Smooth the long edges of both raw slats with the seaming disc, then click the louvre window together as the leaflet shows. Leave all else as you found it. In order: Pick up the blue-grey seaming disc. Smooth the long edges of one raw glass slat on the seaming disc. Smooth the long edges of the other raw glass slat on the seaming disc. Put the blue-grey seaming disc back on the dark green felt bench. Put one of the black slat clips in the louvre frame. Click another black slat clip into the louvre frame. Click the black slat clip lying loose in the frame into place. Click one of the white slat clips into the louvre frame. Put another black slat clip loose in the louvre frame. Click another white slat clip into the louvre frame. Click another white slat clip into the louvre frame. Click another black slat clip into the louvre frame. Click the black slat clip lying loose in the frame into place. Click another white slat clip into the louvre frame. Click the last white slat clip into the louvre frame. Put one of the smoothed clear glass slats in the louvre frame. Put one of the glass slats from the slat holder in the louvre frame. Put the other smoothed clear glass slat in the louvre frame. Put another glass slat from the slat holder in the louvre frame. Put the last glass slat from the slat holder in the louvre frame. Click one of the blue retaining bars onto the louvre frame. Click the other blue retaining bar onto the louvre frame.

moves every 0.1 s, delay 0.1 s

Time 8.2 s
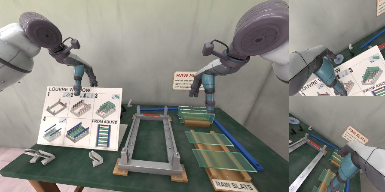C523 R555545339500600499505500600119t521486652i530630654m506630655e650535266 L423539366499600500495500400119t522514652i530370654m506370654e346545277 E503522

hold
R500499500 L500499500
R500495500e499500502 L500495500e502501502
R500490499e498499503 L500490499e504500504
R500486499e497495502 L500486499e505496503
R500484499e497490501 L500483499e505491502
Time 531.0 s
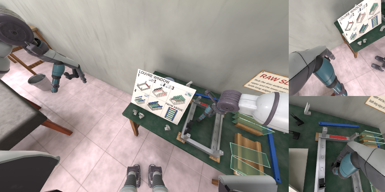C555 R597660315465591476576542549000t522543653i527570655m509556579e668547242 L403591328480591463458458420085t522514652i522370653m509446593e329562247 E500554

R485493508500482501500
R485494508500482501500
R485495507500482500500
R485497507500482500500
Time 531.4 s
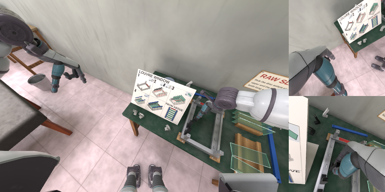C555 R592658318471590469563543565000t522543653i527570655m509556579e668547246 L403591328480591463458458420085t522514652i522370653m509446593e329562247 E500554

R484504508500482500500
R485512507500483500500
R490511505500489501500t506520493
hold
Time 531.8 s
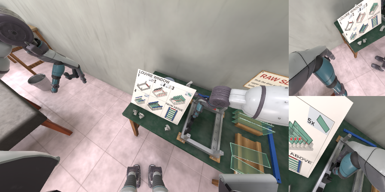C555 R586661320480590462544543579000t522543653i527570655m509556579e666549254 L403591328480591463458458420085t522514652i522370653m509446593e329562247 E500554

hold
hold
hold
hold
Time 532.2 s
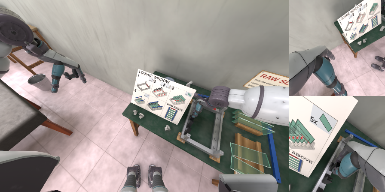C555 R586661321480590462544543579000t523543653i527570655m509556579e666548254 L403591328480591463458458420085t522514652i522370653m509446593e329562247 E500554

R500506500501506496500
R500511499502511493500
R500513499502509494500
R500511500
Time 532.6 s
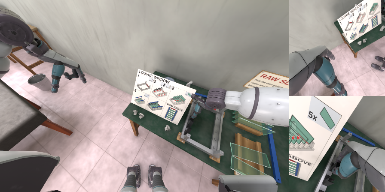C555 R586664320482592466554538575000t523543653i527570655m509556579e664550257 L403591328480591463458458420085t522514652i522370653m509446593e329562247 E500554

R500510500
R500508499
R500505500
R500502500
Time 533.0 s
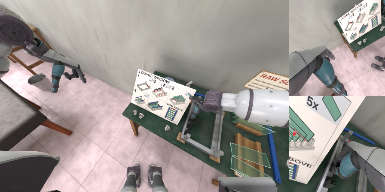C555 R586667320482593467555538575000t523543653i527570655m509556579e664551259 L403591328480591463458458420085t522514652i522370653m509446593e329562247 E500554

hold
hold
R500504500
R500507500
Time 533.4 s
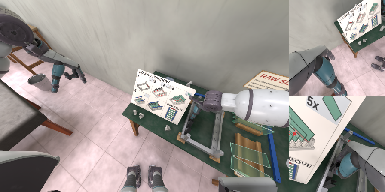C555 R586667320482593467555538575000t523543653i527569655m509556579e664551259 L403591328480591463458458420085t522514652i522370653m509446593e329562247 E500554

R500509499499500499500
R500510499
R500510499t501520493i502480492
R500509499500500500500
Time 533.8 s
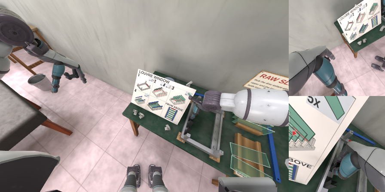C555 R586668321483592466555538574000t522541653i527568654m509556579e664552261 L403592329480591463458458420085t522514652i522370653m509446593e330562247 E500554

R500505498
R500502498
R500499498
R499496499
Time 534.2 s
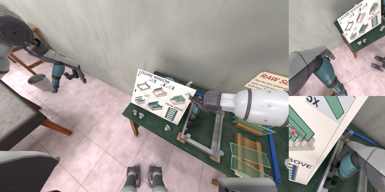C555 R586668320483592466555538574000t522541653i527568655m509556579e664552259 L403591328480591463458458420085t522514652i522370653m509446593e329562247 E500554

R499496499
hold
hold
hold
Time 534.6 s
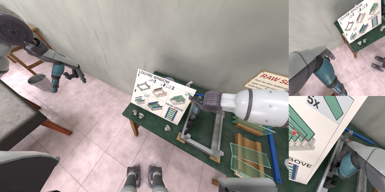C555 R586667320483593466555537574000t522542653i527569655m509556579e664552259 L403591328480591463458458420085t522514652i522370653m509446593e329562247 E500554

R500499500t501515496i500485494
R500500500t500505499i500495498
Rt500499500i501500500
R501497501i501500500e500495501
R504482506i501500500
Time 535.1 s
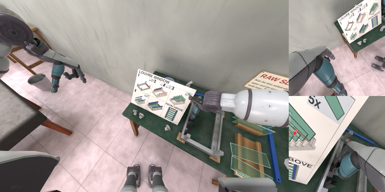C555 R586668320483593466555537574003t522540653i527570655m509556579e664551260 L403591328480591463458458420085t522514652i522370653m509446593e329562247 E500554

R509466509i500499500
R521464496499497500500t500499500i500500499
R533472478499494501500t500495500i499504499m500500501
R541481464499492501500t500492500i498511500m500499506
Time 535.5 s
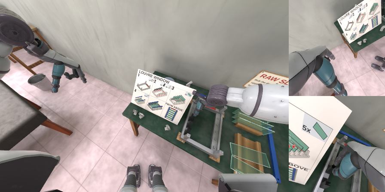C555 R592656321484592465553538576003t522540653i527570655m509556579e668547246 L403592329480591463457458420085t522514652i522370653m509446593e330562246 E500554

R543486459500491501500t500489500i497514500m500500507
R543488458500491501500t500489500i497513500m500500507
R542489459499492501500t500494500m500500507e498495421
R541489460499492501500t500498500i498504500m500499506
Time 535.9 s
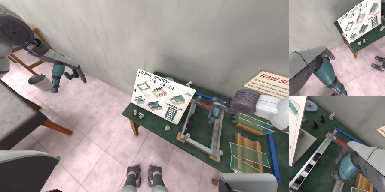C555 R607651307486592464544538581021t522529653i524585655m509556586e670544223 L403591329480591463458458420085t522514652i522370653m509446593e329562247 E500554

R541489460499491501500t500501500i499501500m500499504
R542489458499491501500
R543488459499492501500m500500501
R542489459499492501500e479487440
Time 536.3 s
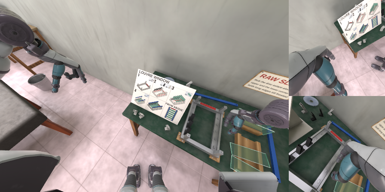C555 R624646291489592462533539586024t522527653i522588655m509554592e666541192 L403592329480591463457458420085t522514652i522370653m509446593e329562247 E500554

R542489460499491501500e477489445
R542489460499491501500e476488451
R542489460499492501500e476485457
R542489459499492501500e477485462
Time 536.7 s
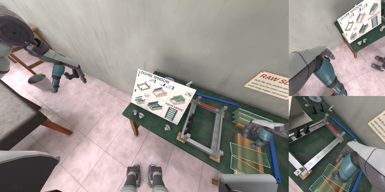C555 R644640272493591460521540589024t522527653i522589655m509554592e655534164 L403591328480591463458458420085t522514652i522370653m509446593e329562247 E500554

R542488460499491501500e478486466
R542488460499491501500e479488470
R542490459499492501500e480490475
R542489460499492501500e481493477
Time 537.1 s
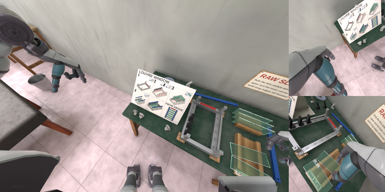C555 R661636256497591459509541591024t522527653i522589655m509554592e646529151 L403592329480591463458458420085t522514652i522370653m509446593e329562247 E500554

R539489462499492501500e484495482
R525493476499495500500e491497490
R510498490e498499497
hold
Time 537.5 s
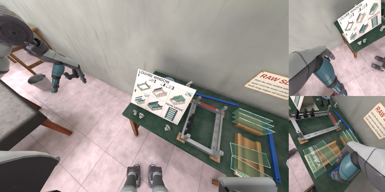C555 R674632243499591459501541591024t522527653i522588655m509554592e641528145 L403591328480591463458458420085t522514652i522370653m509446593e329562247 E500554

hold
hold
hold
R487496514500492499500t500503500i500497500
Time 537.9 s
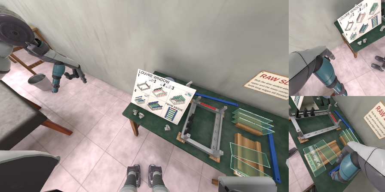C555 R674632243500591458501542591024t522527653i522589655m509554592e642528145 L403592329480591463458458420085t522514652i522370653m509446593e329562247 E500554

R475492527500484498500i500496500
R468490535499479498500t500509498i501490498m500500497e515500519
R469490534499480498500t500501500i500499500m500500501
R469490533500480498500
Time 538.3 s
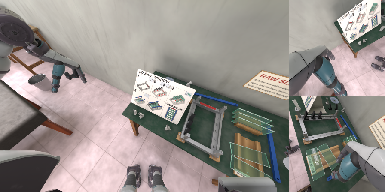C555 R665629253511590459482543589014t522533652i523581654m509554591e647528152 L403592329480591463458458420085t522514652i522370653m509446593e329562247 E500554

R470490532501480498500
R470490531501480499500e516505523
R470490532501480499500e517507525
R470490532501480499500e517506527
